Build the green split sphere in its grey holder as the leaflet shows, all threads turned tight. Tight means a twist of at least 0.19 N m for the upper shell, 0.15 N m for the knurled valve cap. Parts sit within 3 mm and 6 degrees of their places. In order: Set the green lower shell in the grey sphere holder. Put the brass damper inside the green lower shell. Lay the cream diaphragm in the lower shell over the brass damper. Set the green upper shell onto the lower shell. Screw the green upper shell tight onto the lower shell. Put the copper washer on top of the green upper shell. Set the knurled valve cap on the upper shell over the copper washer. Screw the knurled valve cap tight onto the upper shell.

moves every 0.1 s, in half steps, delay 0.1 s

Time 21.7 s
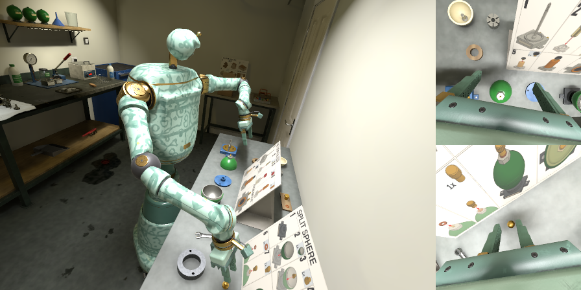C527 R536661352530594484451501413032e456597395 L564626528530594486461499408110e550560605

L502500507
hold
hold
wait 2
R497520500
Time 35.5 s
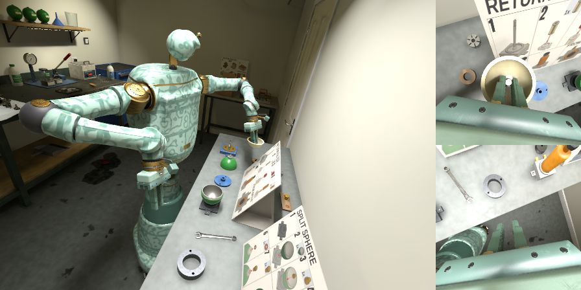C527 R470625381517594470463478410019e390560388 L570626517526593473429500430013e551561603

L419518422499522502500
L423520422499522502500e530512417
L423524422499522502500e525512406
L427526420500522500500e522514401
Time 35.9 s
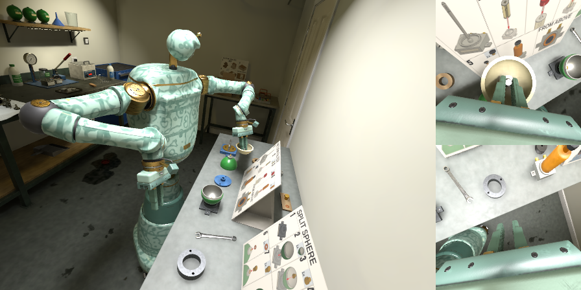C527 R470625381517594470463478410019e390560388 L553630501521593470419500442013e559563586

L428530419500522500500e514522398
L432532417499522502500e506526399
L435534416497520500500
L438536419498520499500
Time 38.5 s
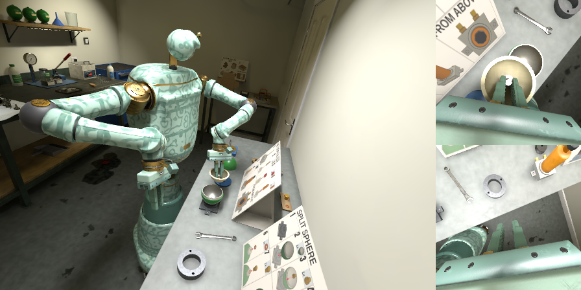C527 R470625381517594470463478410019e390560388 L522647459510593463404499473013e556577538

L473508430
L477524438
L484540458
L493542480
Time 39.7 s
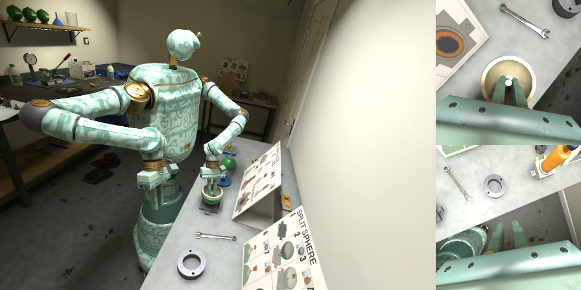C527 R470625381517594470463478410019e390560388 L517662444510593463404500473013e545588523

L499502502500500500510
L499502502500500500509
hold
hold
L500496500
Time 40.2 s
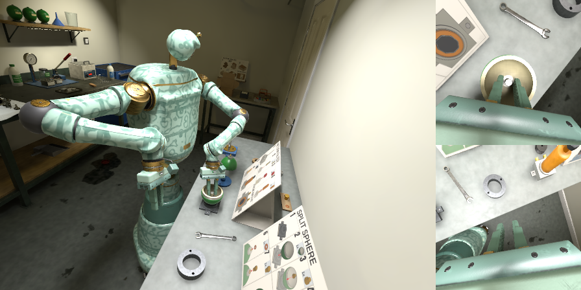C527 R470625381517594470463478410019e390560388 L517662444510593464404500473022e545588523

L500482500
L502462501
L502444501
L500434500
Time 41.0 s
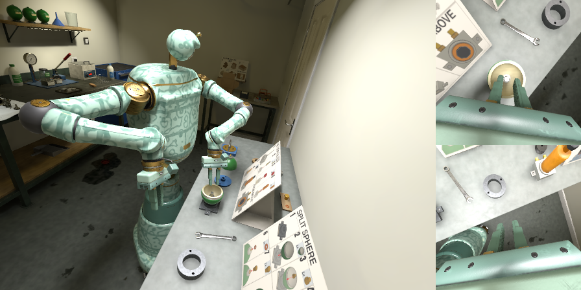C527 R470625381517594470463478410019e390560388 L517646444510593463404500473022e549578523

hold
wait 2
L504502505502498501500
L516502519503496502500
L532504537504492501500
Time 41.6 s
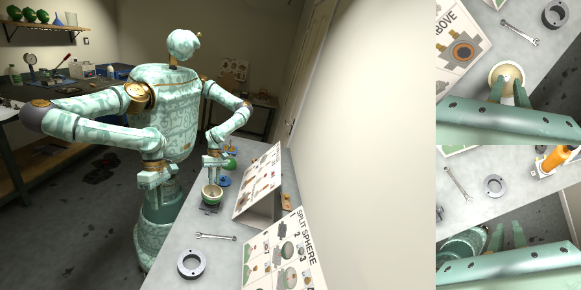C527 R470625381517594470463478410019e390560388 L517646444510593464404500473022e549578524

L548506556508488503500
L561508576509486504500
L568506596511482506500e535498586
L570506613514480505500e533498602
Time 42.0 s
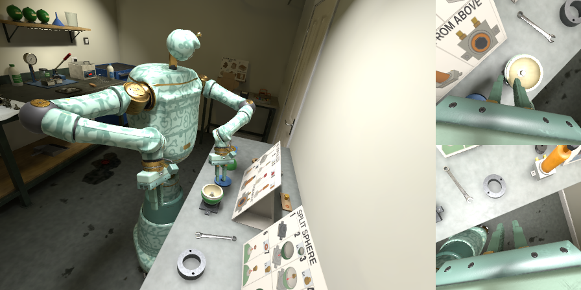C527 R470625381517594470463478410019e390560388 L527647455510595469406499465022e554577534

L566504625515478506500e526498612
L561502638516476509500e519496622
L551500646516474509500e508496626
L540496647516474509500e498490629
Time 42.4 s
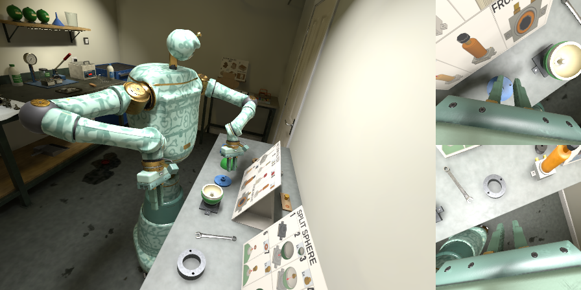C527 R470625381517594470463478410019e390560388 L541648481509598480413498450022e560577558

L526490645516476509500e486486625
L514488638516478509500e477488618
L502488624513480510500
L494488611511480508500
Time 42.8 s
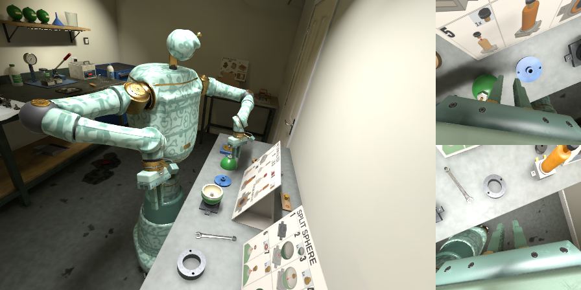C527 R470625381517594470463478410019e390560388 L547646512505600492424499435022e558574585

L490486593510484507500
L489488572508488503500
L490492553506490502500
L493496532505494504500
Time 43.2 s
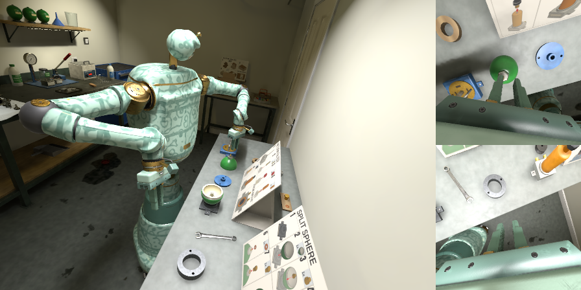C527 R470625381517594470463478410019e390560388 L546643532501600498432499427022e551571603

L496498512
L499498502
hold
hold
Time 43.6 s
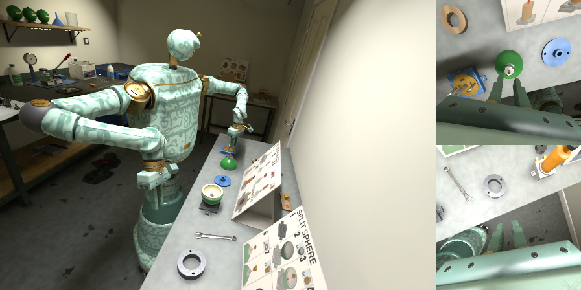C527 R470625381517594470463478410019e390560388 L545643536500600500434500425022e549570606

L499500502500500500525
hold
hold
hold
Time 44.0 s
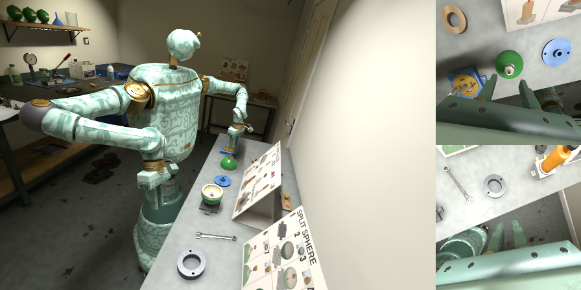C527 R470625381517594470463478410019e390560388 L545643536500600500434500425047e549570606

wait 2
L496520499
L493542500
L494560501500498500500
L497566500
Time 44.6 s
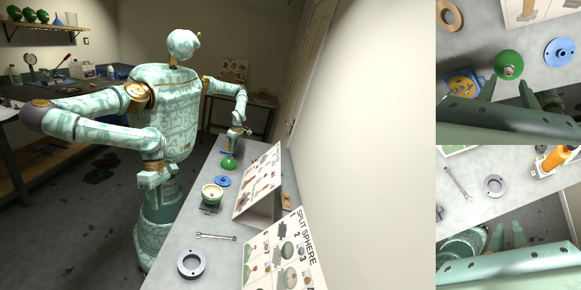C527 R470625381517594470463478410019e390560388 L544649536500600500434500425047e549572605

L497560500
L499544502500500500500
L500530500
L500522500
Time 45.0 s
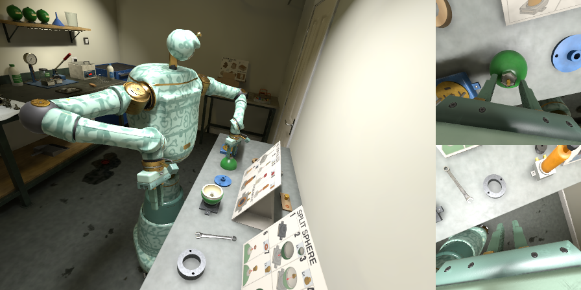C527 R470625381517594470463478410019e390560388 L543660536499600500435500424047e549578603

L499514502
hold
hold
L500498500
L500498500500500500460
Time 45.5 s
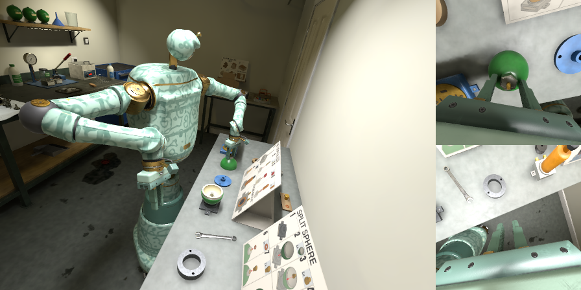C527 R470625381517594470463478410019e390560388 L543663536499600500435500424047e549580602

L500498500500500500460
L500498500500500500466
hold
L500496500
L501480498500496500500
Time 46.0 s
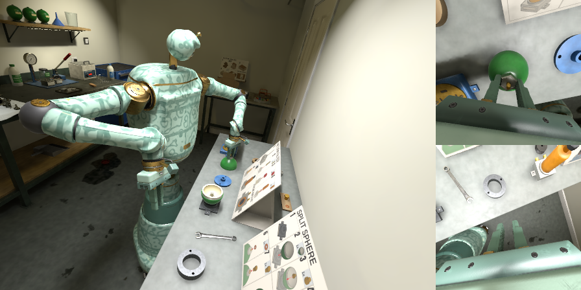C527 R470625381517594470463478410019e390560388 L543663536499600500435500424032e549580602

L502460497500492500500
L508440489500480500500
L514426481500470500500
L520424473498466499500
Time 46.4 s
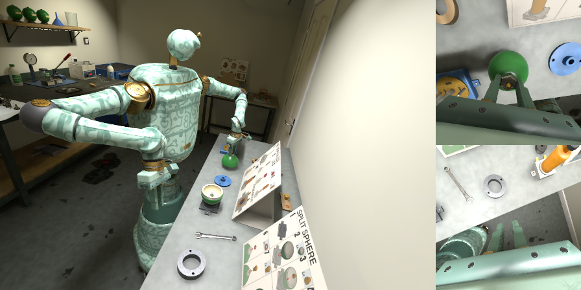C527 R470625381517594470463478410019e390560388 L545654534499600501443500418032e550577603

L522428471498464499500
L523430472500464500500
L522432474500466500500
L516444479500474497500
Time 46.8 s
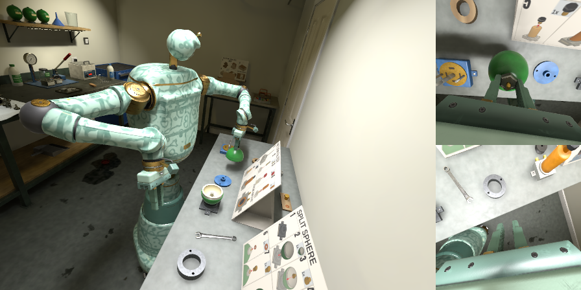C527 R470625381517594470463478410019e390560388 L550640529499600501467500406032e552573600

L511460486500480497500
L506476492500490500500
hold
hold
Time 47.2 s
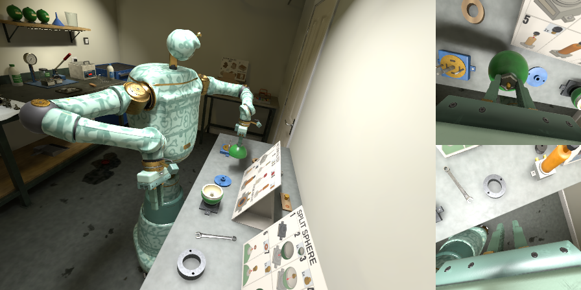C527 R470625381517594470463478410019e390560388 L552633526499600501478501402032e554570598

hold
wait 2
L496494499
hold
hold
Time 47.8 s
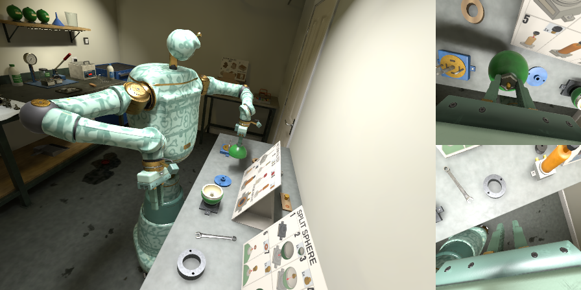C527 R470625381517594470463478410019e390560388 L552633526499600501478501402032e554570597

hold
B500500498
B500502491
B499504481
B499506472
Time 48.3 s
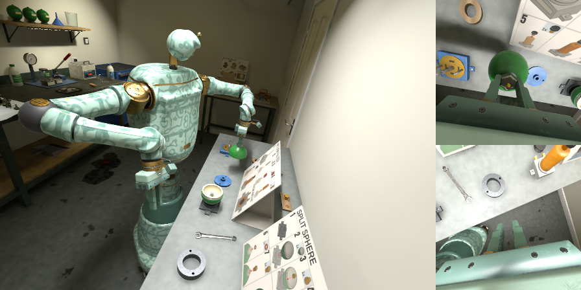C527 R468625381517594470462478410019e389560389 L552633524499600501476501403032e555570596

L499494502 B499507463
B498509453
B498510444
B498512438
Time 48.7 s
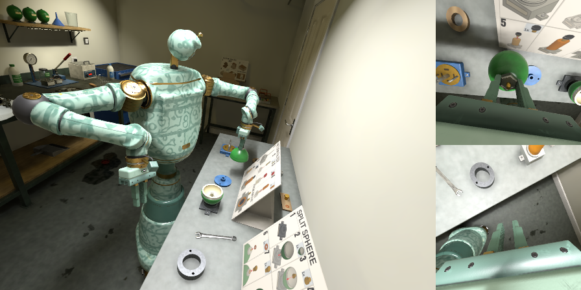C527 R453625382513594468451478416019e376560399 L554633515499600501465501406032e564570587

B498513433
B497514427
B498515423
B498516420
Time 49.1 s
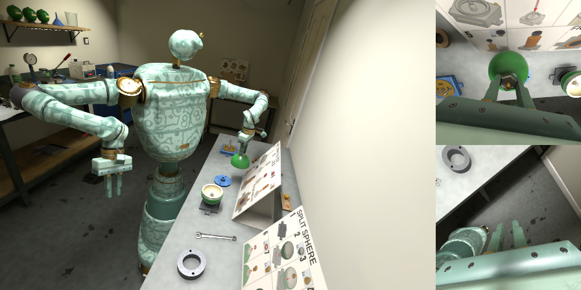C527 R427625390506594466435478428019e356560420 L553633498500600501446501416032e578570568

B498516418
B497516419
B497515420
B498515421
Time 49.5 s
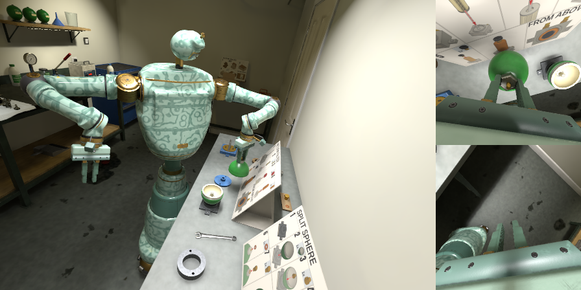C527 R400625404498594466419478446019e339560451 L549633479500600501427501431032e590570541

B498515425
B498514429
B498512435
L499494502 B498511441
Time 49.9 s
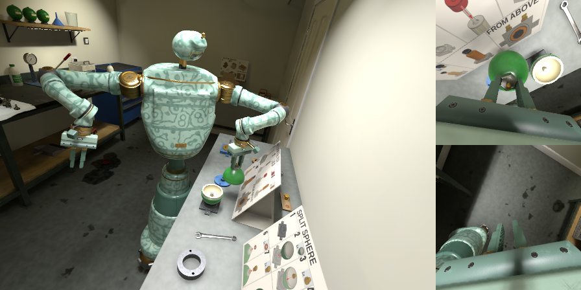C527 R379625423490594467409478465019e330560483 L541633463500600501414501449032e594570514

B498510448
B498509457
B499507467
B499505476
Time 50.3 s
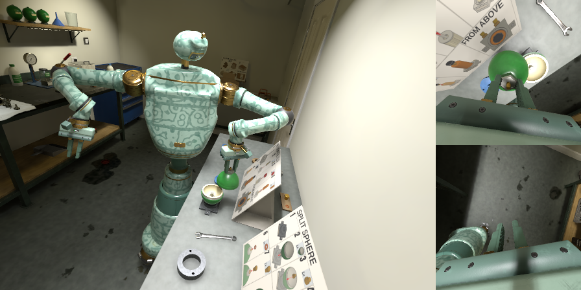C527 R368625438486594469405478478019e328560506 L534633454500600501407501462032e594570495

B500502485
hold
hold
hold
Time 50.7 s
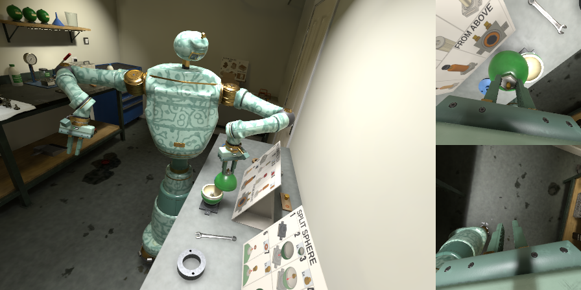C527 R365625442484594469404478482019e328560513 L532633452500600501406501466032e593570489

hold
hold
hold
hold
hold
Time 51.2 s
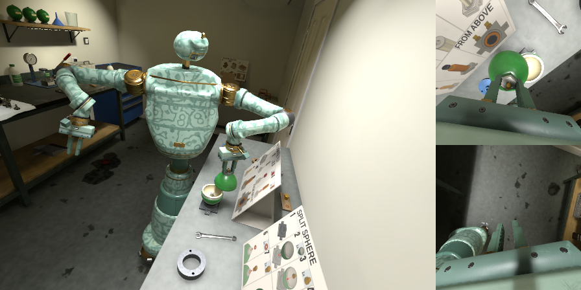C527 R366625441484594469404478482019e328560513 L532633452500600501406501466032e593570489

hold
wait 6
L483494492
L463496482
L443498472
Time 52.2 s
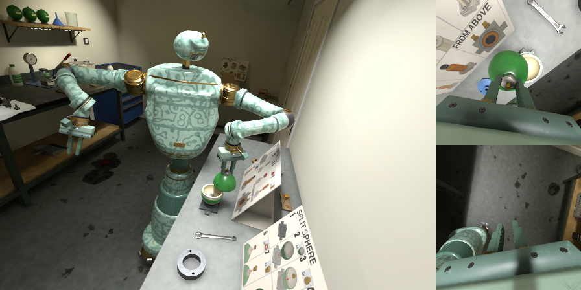C527 R366625442484594469404478482019e328560513 L530633451500600501406501465032e592571488

L436502469
L450508477497500500500
L470514487
L487516498
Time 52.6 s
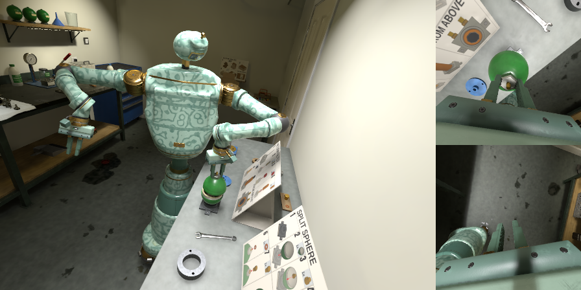C527 R365625441484594469404478482019e328560513 L518636445501600500406501465032e583573477

L497516500
L500516500
L500512500
L500504503
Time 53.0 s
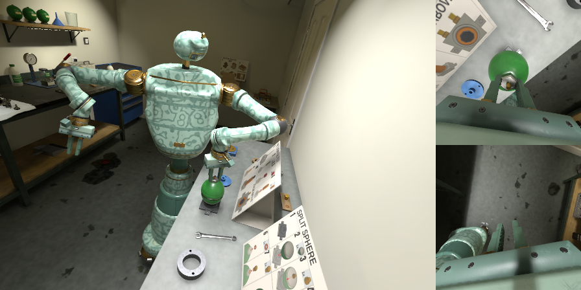C527 R366625441484594469404478482019e328560513 L517641444500600500406500465032e582576476

hold
hold
L499496502500532500500
L500496503500566500500
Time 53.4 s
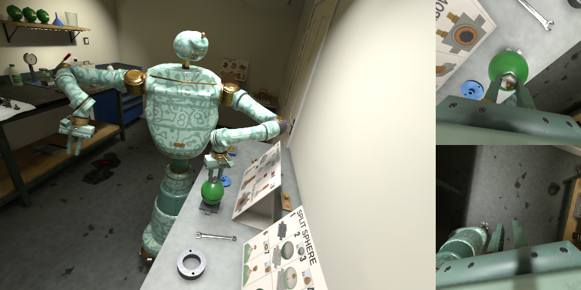C527 R365625441484594469404478482019e328560513 L517641444500600500405500468032e582577476

L500494503500588500500
L502494501501600498500
L502494501501608498500
L502494501500610500500
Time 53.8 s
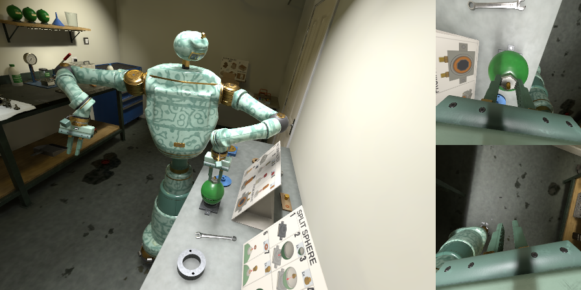C527 R365625441484594469404478482019e328560513 L517641444500600500407500535032e582573475

L502496501498608499500
L502496501500608497500
L502496501500608497500
L503494500498610499500
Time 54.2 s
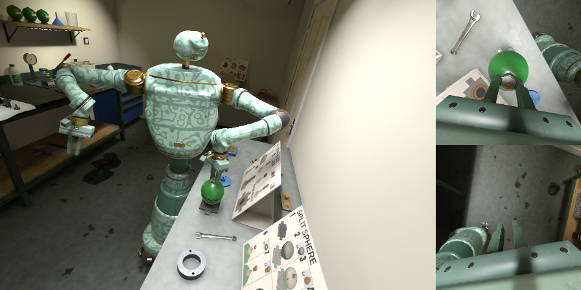C527 R365625441484594469404478482019e328560513 L517641445500600500462499592032e581568474

L503494500498610499500
L501496498498608499500
L500496497498608499500
L498496499498608499500
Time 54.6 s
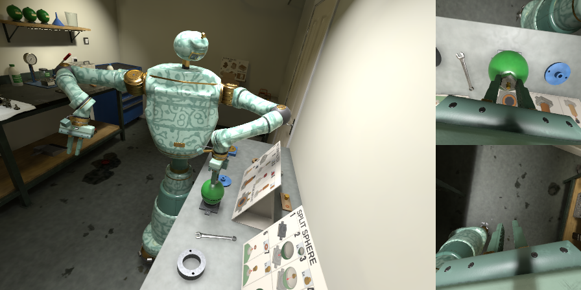C527 R366625442484594469404478482019e328560513 L518642445499600501541500591032e580563473

L500496500497610498500
L500496500498610499500e489470492
L501496498498608499500
L500496497498608499500
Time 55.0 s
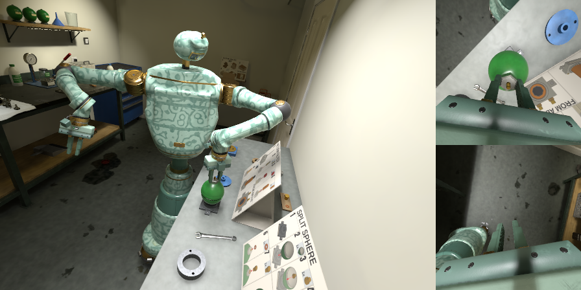C527 R366625442484594469404478482019e328560513 L518642444500600501595500532032e578557471

L498496499498610499500
L498496499498606499500
L500496500498588499500
L498496499498566499500
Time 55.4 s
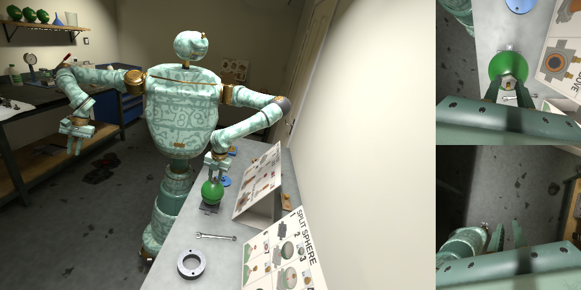C527 R366625442484594469404478482019e328560513 L517642444500600501590501456032e576553469

L500494500498536499500
L500500500498514499514
hold
hold
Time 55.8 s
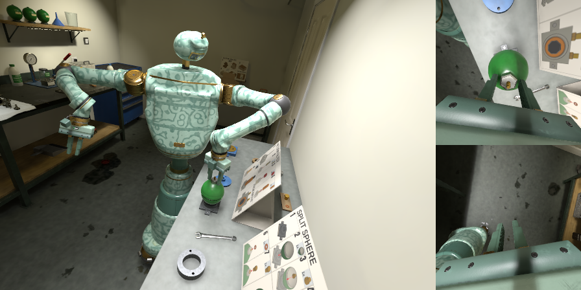C527 R365625442484594469404478482019e328560513 L517642444500600501577500436046e575551469

hold
L500500500500494500500
L500500500499468502500
L500500500499438502500
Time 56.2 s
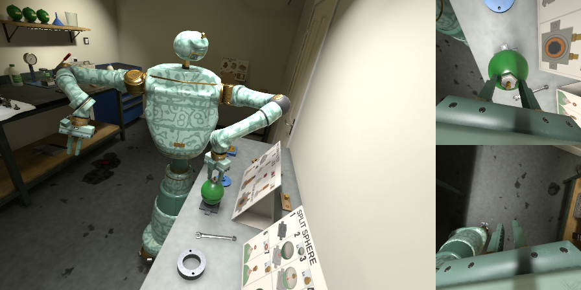C527 R365625442484594469404478482019e328560513 L517642444500600501579500439046e575551469

L502500501500414500500
L502500501502402501500
L500498500500396500500
L500498503500394500500
